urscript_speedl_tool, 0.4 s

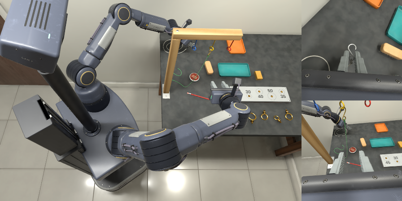R 303 747 440, 0 53 85, 100 -1 0, 34. L 278 1019 895, 63 76 14, 42 -19 -89, 13. Base. Camera 1103, 2 90 44, 100 -2 0

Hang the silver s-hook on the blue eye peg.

speedl(in_tool([0.001, -0.001, 0.000, 0.00, 0.00, 0.00]), a=5) # right
rq_move(175) # right
speedl(in_tool([-0.021, 0.135, -0.168, -0.72, 0.04, -0.02]), a=5) # left
rq_move(255) # left
set_base([0.000, 0.000, 0.000])
